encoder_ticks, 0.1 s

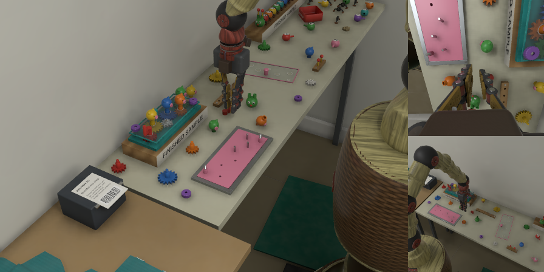R joints 17 14 34 99 3 34 -94, 534 -119 77, -1 0 -100, 97 -26 -1, 15. Torso joints 208. Base. Camera 247 1080 931, 23 -75 -62, -96 -28 -2
2238,2205,2429,3176,2079,2431,977,15,208,0,0,2048

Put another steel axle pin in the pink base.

2293,2252,2414,3121,2068,2454,931,15,208,0,0,2048
